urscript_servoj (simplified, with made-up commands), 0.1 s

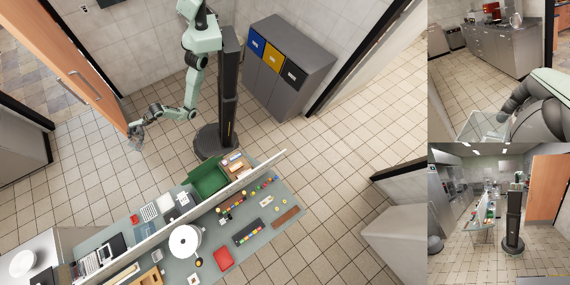R joints -39 18 129 -22 -94 72, 569 329 365, 35 60 -72, 86 -50 1, 32, tips 19 21 148, 19 90 150, 8 54 76, -14 51 67. Torso joints 711. Base. Camera 117 912 1353, -4 -42 -91, -98 19 -4
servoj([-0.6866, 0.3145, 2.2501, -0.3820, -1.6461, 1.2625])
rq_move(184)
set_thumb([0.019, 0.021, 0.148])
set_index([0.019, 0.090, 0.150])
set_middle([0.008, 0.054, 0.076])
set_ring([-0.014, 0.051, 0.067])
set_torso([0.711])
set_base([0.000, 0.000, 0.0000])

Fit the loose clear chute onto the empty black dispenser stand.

servoj([-0.6873, 0.3138, 2.2518, -0.3828, -1.6462, 1.2628])
rq_move(217)
set_thumb([0.020, 0.042, 0.144])
set_index([0.023, 0.068, 0.146])
set_middle([0.008, 0.055, 0.076])
set_ring([-0.014, 0.052, 0.067])
set_base([0.056, 0.002, 0.0671])
